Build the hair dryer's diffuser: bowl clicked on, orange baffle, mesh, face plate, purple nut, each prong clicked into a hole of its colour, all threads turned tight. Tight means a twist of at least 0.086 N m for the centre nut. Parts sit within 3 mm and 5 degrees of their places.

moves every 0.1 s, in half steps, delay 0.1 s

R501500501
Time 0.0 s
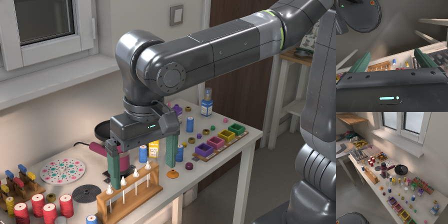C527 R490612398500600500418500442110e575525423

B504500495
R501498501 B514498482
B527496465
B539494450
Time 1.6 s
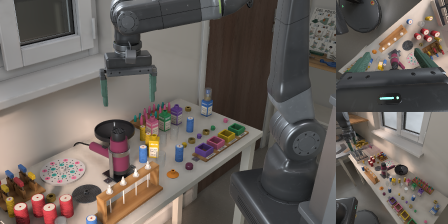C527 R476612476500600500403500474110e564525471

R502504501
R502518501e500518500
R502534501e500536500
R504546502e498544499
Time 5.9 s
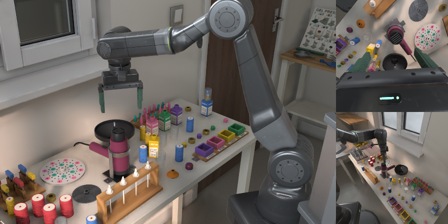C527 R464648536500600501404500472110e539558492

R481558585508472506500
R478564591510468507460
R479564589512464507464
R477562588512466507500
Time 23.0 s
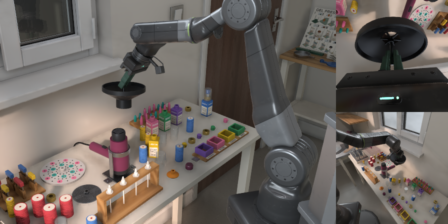C527 R461641565449585512453485413007e552554498

R498494397513502499500
R498498403513500499500
R499500410512500498500
R500504424509500499500
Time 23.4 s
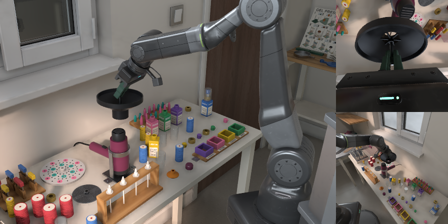C527 R460640543451584521452494412007e559549486

R500506439508500501500
R501512468
R502514490
R502510501
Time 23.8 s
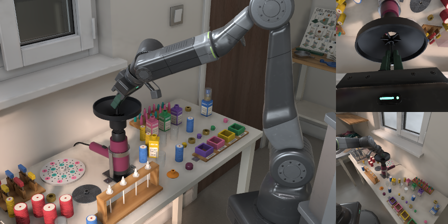C527 R459642530451583527452500412007e561548481

hold
hold
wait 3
R502500501
hold
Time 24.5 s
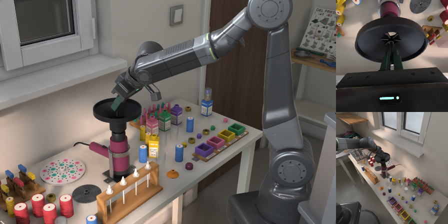C527 R459644530451583526452500412007e560549481

hold
hold
R504502502
R504508502
R502514501
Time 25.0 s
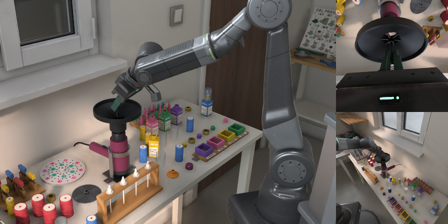C527 R459644530451583526452500412007e560549481

R502520501
R502526501
R503530499
R500532500
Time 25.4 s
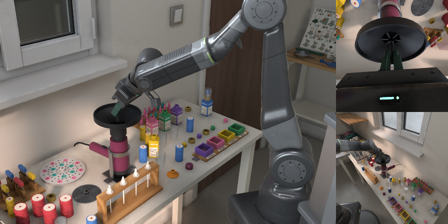C527 R459649531451583526452500412007e557549482

R499532502
R498526504
R497526503
R496528505
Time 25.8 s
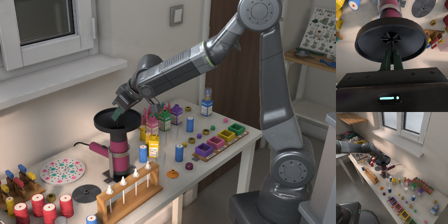C527 R459653530450582527452500412007e554550483

R496524505
R498510504
R502498501
R502494501
hold
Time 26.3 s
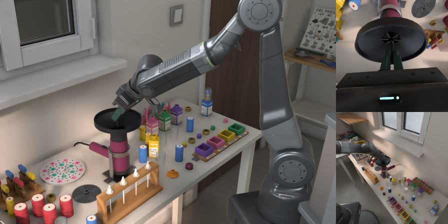C527 R459653530450582527452500412007e555550482

hold
R502498501500500500500
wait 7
R502498501500500500519
hold
hold
hold
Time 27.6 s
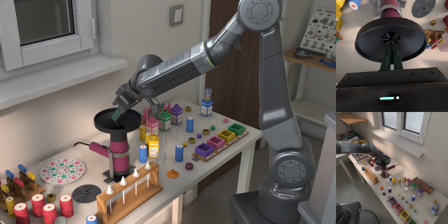C527 R459653530450582527452500412007e555550482

hold
hold
R503496499
R503480499
R507466499499498497500
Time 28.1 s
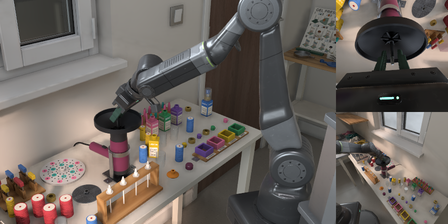C527 R459653530450583527452500412026e555550482

R525468491499490491500
R546480485501482487500
R564490482500474485500
R574500484499470482500
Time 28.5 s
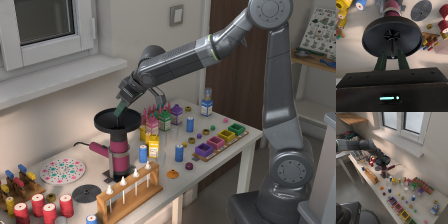C527 R464647529453585524459502409026e562548481

R579510488500468480500
R580524491501468478500
R576540496501468478500
R567554501500466480500
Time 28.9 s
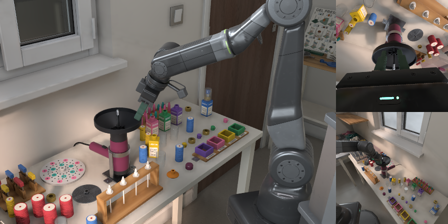C527 R481649526461591513482507402026e571546479

R559566504500466480500
R552574505501468478500
R547580507502468479500
R544584508502468479500
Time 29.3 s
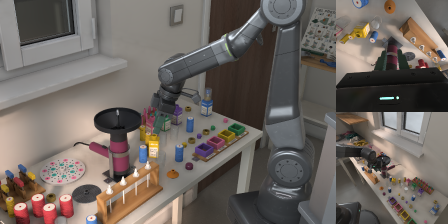C527 R494663526473596505508508401026e567547482

R540584508500468480500
R535582509500468480500
R533578510502468481500
R531572509502470481500
